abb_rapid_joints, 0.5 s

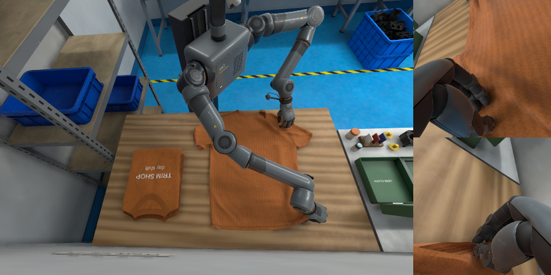R joints 61 31 -51 43 69 -47 -8, 775 -222 21, -3 -2 -100, 91 41 -3, 0, tips 17 44 121, 24 58 125, 6 55 124, -13 50 121. L joints 70 74 -111 135 12 -44 86, 423 106 19, -4 1 -100, -88 48 4, 16, tips 17 -31 123, 25 -63 125, 6 -63 125, -14 -64 121. Torso joints 594. Base. Camera 565 -568 957, -38 30 -87, 73 68 -8
T_ROB_R: MoveAbsJ [60.5,30.9,-51.1,43.2,69.2,-47.2,-7.5], vmax, fine, tool0;
T_ROB_R: g_MoveTo 0.0;
T_ROB_R: Set_thumb [17.5,44.3,121.1];
T_ROB_R: Set_index [24.5,58.0,125.2];
T_ROB_R: Set_middle [5.6,55.4,124.3];
T_ROB_R: Set_ring [-12.9,50.3,121.2];
T_ROB_L: MoveAbsJ [69.8,74.3,-111.1,135.4,12.1,-43.5,86.0], vmax, fine, tool0;
T_ROB_L: g_MoveTo 15.7;
T_ROB_L: Set_thumb [16.8,-30.8,123.4];
T_ROB_L: Set_index [24.9,-62.7,124.7];
T_ROB_L: Set_middle [5.6,-63.4,124.8];
T_ROB_L: Set_ring [-14.1,-63.8,121.2];
Set_torso [594.2];
Set_base [0.0,0.0,0.0];

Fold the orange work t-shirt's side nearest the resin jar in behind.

T_ROB_R: MoveAbsJ [60.5,31.0,-51.1,43.4,69.1,-47.2,-7.4], vmax, fine, tool0;
T_ROB_R: Set_thumb [22.8,75.6,101.8];
T_ROB_R: Set_index [22.5,32.4,113.0];
T_ROB_R: Set_middle [5.6,43.8,118.0];
T_ROB_R: Set_ring [-13.0,50.8,121.2];
T_ROB_L: MoveAbsJ [69.3,76.0,-111.4,135.8,11.5,-42.4,85.5], vmax, fine, tool0;
T_ROB_L: g_MoveTo 15.9;
T_ROB_L: Set_thumb [16.9,-30.6,123.4];
T_ROB_L: Set_index [24.9,-63.8,124.6];
T_ROB_L: Set_middle [5.6,-62.3,123.8];
T_ROB_L: Set_ring [-14.3,-64.3,121.2];
Set_base [0.3,0.0,0.0];
